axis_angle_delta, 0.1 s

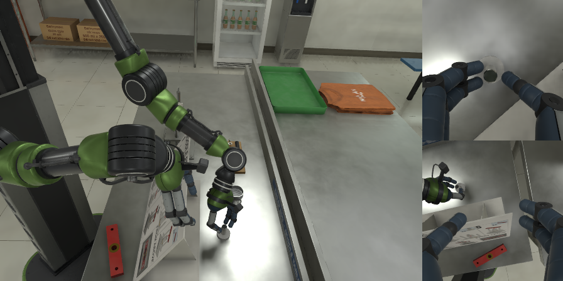R 578 71 342, 30 18 -94, 50 -87 0, 67, tips 0 -43 145, 12 41 147, -12 42 147. L 579 247 54, 25 -6 -97, -21 -98 1, 23, tips 0 20 144, 12 -20 146, -12 -19 146. Base. Camera 833 -235 853, -43 64 -63, 80 59 5

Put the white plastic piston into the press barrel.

right position: 0.0 0.0 0.0; gripper: 6.8; thumb: 0.0 0.0 0.0; index: 0.0 0.1 0.0; middle: 0.0 0.0 0.0
left position: 0.0 0.0 -0.7; gripper: 2.5; thumb: 0.0 0.2 0.1; index: 0.0 -0.1 0.1; middle: 0.0 -0.1 0.1
